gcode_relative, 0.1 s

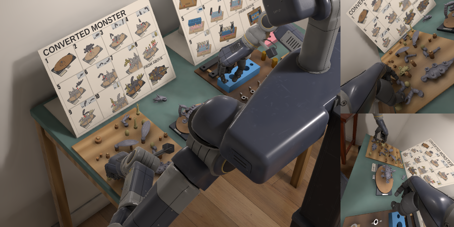R 428 -227 116, 0 0 -100, 50 87 0, 6, tips 15 32 124, 16 62 126, 7 44 74, -9 40 65, -21 39 59. L 391 226 23, 0 0 -100, -99 11 0, 25, tips 15 -19 125, 15 -74 126, 7 -43 74, -10 -40 66, -21 -39 59. Base. Camera -402 787 1345, 50 -46 -73, -66 -75 1

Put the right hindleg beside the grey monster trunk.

T1 G91 G1 X0.0 Y0.0 Z0.0 A0.0 B0.0 C0.0 S6.8
T2 G91 G1 X-0.1 Y-0.4 Z0.5 A0.0 B0.0 C0.0 S16.9
